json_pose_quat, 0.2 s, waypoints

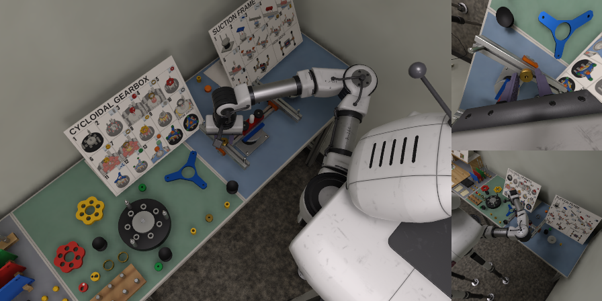R 623 -32 154, 0 0 -100, 71 71 0, 33. Base. Camera 218 385 1227, 31 -33 -89, -71 -71 1
{"arm": {"position": [0.623, -0.032, 0.154], "rotation": [0.000, 0.382, 0.924, 0.001], "gripper": 0.033}, "base": [0.000, 0.000, 0.000]}

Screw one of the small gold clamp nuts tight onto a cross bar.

{"arm": {"position": [0.624, -0.031, 0.154], "rotation": [0.000, 0.138, 0.990, 0.000]}}
